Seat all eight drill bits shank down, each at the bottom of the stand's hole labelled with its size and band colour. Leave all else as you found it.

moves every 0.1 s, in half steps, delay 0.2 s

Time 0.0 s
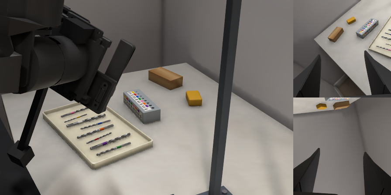C526 R477552388534523591415465541075 L434548479592538492478534408075

hold
R513490509498502496500 L504504504504500504500
R533474523493508490500 L510512510515502511500
R557470548484510485500 L520524511525504520500
R576466579475510480460 L529536510536510528460
R584484603468508478460 L535546503544516532460
R583518616462506479460 L537552499547518535460
R570558615457504482500 L535556495547520535465
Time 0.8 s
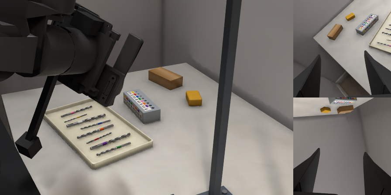C526 R484552397536535586416472546075 L438551478588546492471542414047

R558582608457502482500 L532556492548522534500
R544594599460500482500 L531554493546524532500
R533600591464498483460 L528554493548524531500
R521588571471496487481 L528552493548526531500
R510566551480496492500 L527550492549526529500
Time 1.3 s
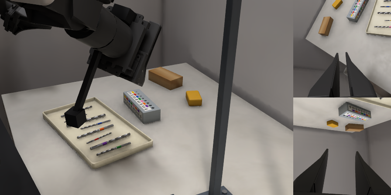C526 R491566415537554575414489550035 L444559475579561492452553430012

R505536532 L525548491549528529500
R505512521 L525546491548528528500
R506498517500500494500 L524546489548528528500
L521544489549528527500
L519544488548528525500
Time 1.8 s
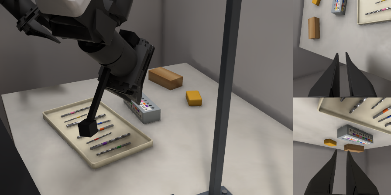C526 R492578421537563569413497550017 L450566471568573496434559454012

L518544489549530524500
L518544489549530524500
L518542489549530524500
L518538489550530522500
L518534489549532521500
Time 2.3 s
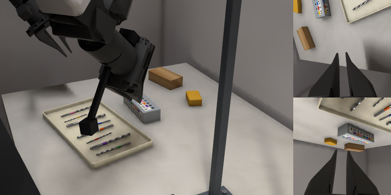C526 R492577422538562569413497550017 L454574466558581503420558483012

L517530491549532521500
L515528490549532521500
L515528487550532519500
L514528485549532518500
L512528484549532518500
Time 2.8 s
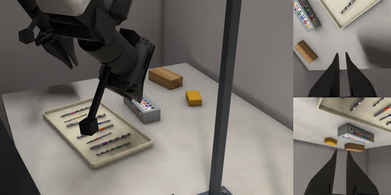C526 R492577422538562569413497550017 L458579461551585513414550513012

L511526485550532517500
L512522484550532517500
L512518484551534515500
L514514485551534515500
L512512484553532514500
